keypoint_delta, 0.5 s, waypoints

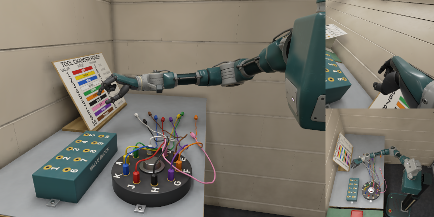R -216 231 813, -72 61 -33, -53 -79 -31, 17, tips 15 24 124, 15 69 125, 6 44 75, -10 40 66, -21 39 59. Base. Camera 404, 0 32 95, 100 -1 0

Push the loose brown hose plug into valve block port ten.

R542527541500500637489509637t500501499i499500500m500500500r500500500l500500500 B500500500
